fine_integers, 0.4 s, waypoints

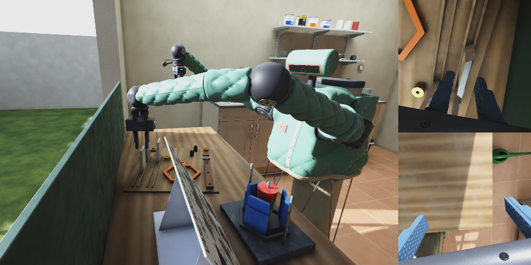R 569 -558 1174, 0 0 -100, 0 -100 0, 110. L 875 -95 985, -1 0 -100, 94 -35 0, 30. Camera 991 786 1344, -37 -87 -32, -92 38 3
56899,-55766,117414,31416,-10,-46,11000,87548,-9495,98540,-25841,-17839,97,3019

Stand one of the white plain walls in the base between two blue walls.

56828,-55800,117434,31411,-10,-22,11000,87550,-9555,97136,-25853,-17850,91,3019
